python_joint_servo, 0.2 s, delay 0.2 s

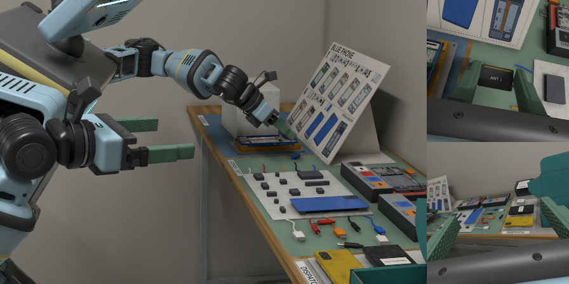R joints 15 48 68 138 -73 63 -5, 373 -396 297, 85 53 -7, 52 -85 -8, 110. L joints 123 72 -96 113 -137 59 68, 613 415 85, 74 16 -65, 22 -98 0, 45. Torso joints 338. Base. Camera 471 -1390 585, -3 96 -28, 100 3 1
right.servo_j([0.266, 0.837, 1.179, 2.406, -1.279, 1.102, -0.093])
right.gripper.move(0.110)
left.servo_j([2.141, 1.254, -1.682, 1.965, -2.388, 1.032, 1.192])
left.gripper.move(0.045)
torso.move(0.338)
base.move(0.000, 0.000, 0.000)

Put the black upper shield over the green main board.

left.servo_j([2.105, 1.384, -1.647, 1.803, -2.250, 0.838, 0.924])
left.gripper.move(0.040)
